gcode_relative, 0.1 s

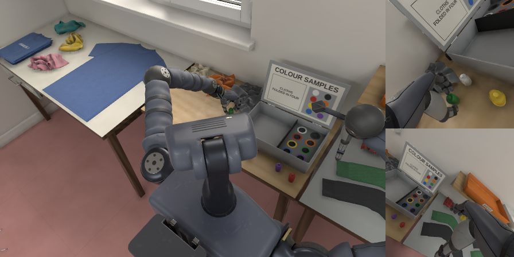R 443 -161 352, 0 0 -100, 100 0 0, 96, tips 15 -12 123, 21 106 124, 4 106 125, -13 107 122, -28 104 102. L 629 369 35, 0 0 -100, -91 42 0, 33, tips 15 -23 124, 24 -71 125, 6 -71 125, -10 -40 65, -21 -39 59. Base. Camera -165 -187 1006, 45 49 -75, 64 -76 -11

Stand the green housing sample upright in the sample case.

T2 G91 G1 X0.6 Y0.6 Z-0.9 A0.0 B0.0 C0.0 S33.7
